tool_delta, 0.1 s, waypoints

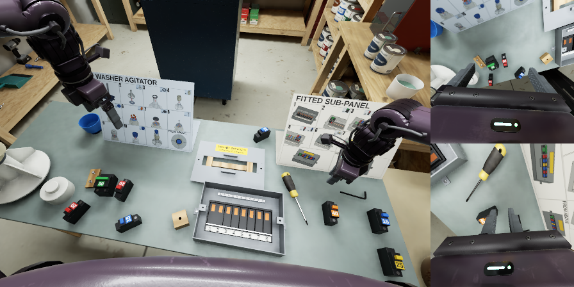R 388 599 291, -1 100 0, 52 0 86, 24. L -316 409 390, 0 100 0, 84 0 -54, 110. Base. Camera 1465, 0 81 58, 100 0 0

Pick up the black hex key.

R413549549500499490500 L500500501500500500500 B500500500
